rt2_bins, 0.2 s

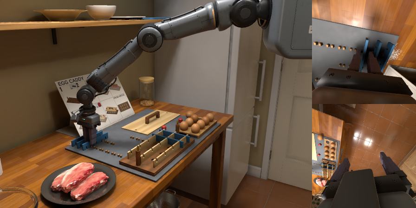R 390 -29 443, 0 0 -100, 0 -100 0, 94. L 78 847 41, 0 0 -100, 49 87 0, 24. Base. Camera -1011 487 559, 95 6 -30, 6 -100 -1

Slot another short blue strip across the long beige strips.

0 128 128 128 128 128 128 0 128 128 125 128 128 128 255 128 128 128
